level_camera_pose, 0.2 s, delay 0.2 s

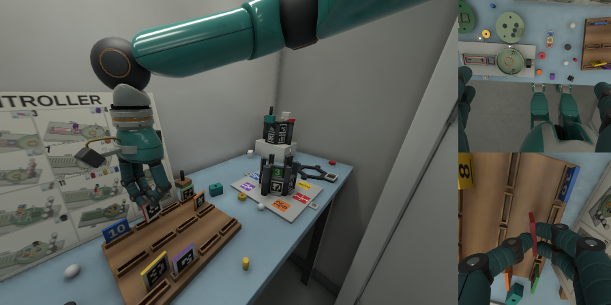R -158 198 253, -1 100 -1, -92 0 39, 0, tips 0 -9 144, 12 7 146, -12 7 146. L -312 -33 40, 0 100 0, 74 0 67, 126, tips 0 75 145, 12 -74 147, -12 -74 147. Base. Head -42 21. Camera 288, 0 36 93, 100 0 0
R460549313499600499408500539000t500500500i500500500m500500500 L422492260500600500574500567126t500500500i500500500m500500500 B500500500 E500500

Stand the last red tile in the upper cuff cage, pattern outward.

R472532318499600500410499544000t500530481i500476486m500477487
